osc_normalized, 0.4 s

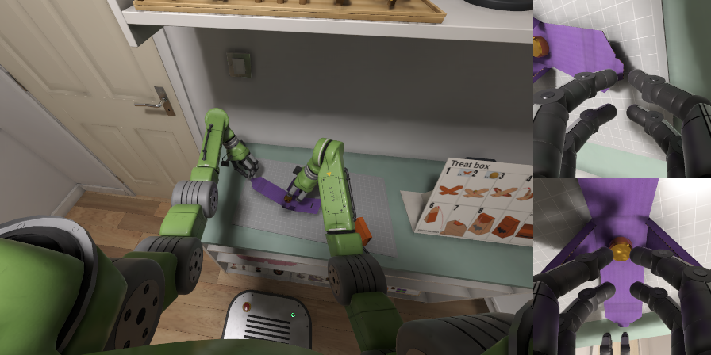R 516 -42 892, 8 25 -97, -95 31 0, 13, tips 19 -15 146, 18 15 146, -18 15 146, -18 -15 147. L 599 154 871, -14 -43 -89, 28 85 -46, 9, tips 19 12 147, 18 -12 146, -18 -12 147, -18 12 147. Base. Camera 106 11 1531, 58 9 -81, 15 -99 0

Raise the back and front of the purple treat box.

[-0.002, 0.030, -0.276, 0.000, 0.000, 0.000, 0.94, 0.000, 0.025, 0.000, 0.000, -0.033, 0.000, 0.000, -0.027, 0.000, 0.000, 0.032, 0.000, 0.002, -0.028, -0.183, 0.000, 0.000, 0.000, 0.61, 0.000, 0.051, 0.001, 0.000, -0.052, 0.001, 0.000, -0.047, -0.001, 0.000, 0.048, 0.000, 0.000, 0.000, 0.000]
